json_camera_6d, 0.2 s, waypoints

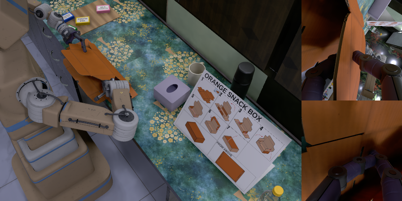R -215 -57 1547, -24 -4 97, -53 -83 -17, 0, tips 0 27 136, 0 34 156. L -342 -251 1591, 67 72 -17, 56 -65 -52, 0, tips 0 8 145, 0 -7 146. Base. Camera 2006, 0 -60 -80
{"right": {"position": [-0.215, -0.057, 1.547], "rotation": [-0.810, 0.558, -0.182, -0.534, -0.829, -0.166], "gripper": 0.000, "thumb": [0.000, 0.027, 0.136], "index": [0.000, 0.034, 0.156]}, "left": {"position": [-0.342, -0.251, 1.591], "rotation": [0.481, -0.252, 0.840, 0.563, -0.645, -0.516], "gripper": 0.000, "thumb": [0.000, 0.008, 0.145], "index": [0.000, -0.007, 0.146]}, "base": [0.000, 0.000, 0.000]}

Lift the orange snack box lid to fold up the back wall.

{"right": {"position": [-0.216, -0.050, 1.555], "rotation": [-0.807, 0.557, -0.196, -0.543, -0.831, -0.123], "gripper": 0.000, "thumb": [0.000, 0.031, 0.132], "index": [0.000, 0.000, 0.149]}, "left": {"position": [-0.324, -0.272, 1.585], "rotation": [0.320, -0.093, 0.943, 0.668, -0.683, -0.295], "gripper": 0.000, "thumb": [0.000, 0.010, 0.145], "index": [0.000, -0.009, 0.146]}, "base": [0.000, 0.000, 0.000]}
